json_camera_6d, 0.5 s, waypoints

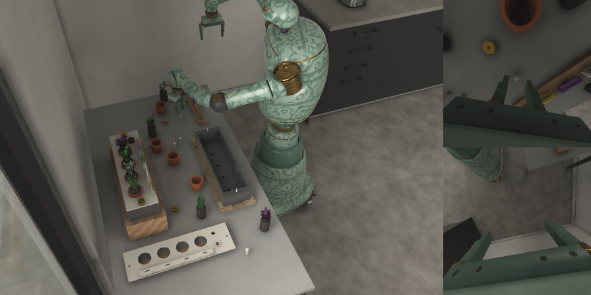R -54 -632 2281, 0 69 72, -95 22 -21, 110. L -214 -198 2090, 0 70 71, 58 -58 57, 34. Base. Camera 1438, 0 -69 -72
{"right": {"position": [-0.054, -0.632, 2.281], "rotation": [0.307, 0.689, -0.657, -0.952, 0.224, -0.210], "gripper": 0.110}, "left": {"position": [-0.214, -0.198, 2.090], "rotation": [-0.818, -0.409, 0.405, 0.575, -0.583, 0.573], "gripper": 0.034}, "base": [0.000, 0.000, 0.000]}

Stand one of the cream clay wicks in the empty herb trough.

{"right": {"position": [-0.054, -0.632, 2.281], "rotation": [0.307, 0.689, -0.657, -0.952, 0.225, -0.210], "gripper": 0.110}, "left": {"position": [-0.212, -0.172, 2.114], "rotation": [-0.820, -0.406, 0.403, 0.572, -0.587, 0.573], "gripper": 0.034}, "base": [0.000, 0.000, 0.000]}
